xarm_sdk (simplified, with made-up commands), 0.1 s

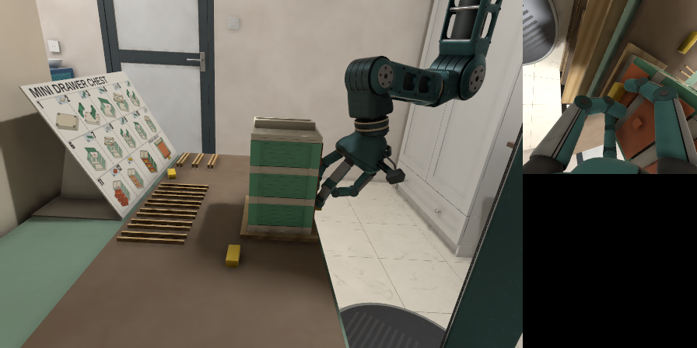R 201 257 71, 37 27 -89, 74 50 46, 46, tips 0 17 125, 29 17 153, -37 21 152. Base. Camera -42 783 345, 57 -73 -38, -77 -63 5
arm.set_servo_cartesian([200.8, 256.7, 70.6, 152.6, -1.0, 124.4])
arm.set_gripper_position(262)
arm.move_thumb(0.0, 16.7, 125.3)
arm.move_index(29.1, 16.8, 152.6)
arm.move_middle(-37.1, 21.4, 152.3)
base.move(0.0, 0.0, 0.0)

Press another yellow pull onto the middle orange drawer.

arm.set_servo_cartesian([191.8, 252.7, 82.5, 152.3, -0.5, 123.9])
arm.move_thumb(0.0, 16.7, 124.5)
arm.move_index(28.7, 16.9, 152.6)
arm.move_middle(-37.2, 21.5, 152.2)
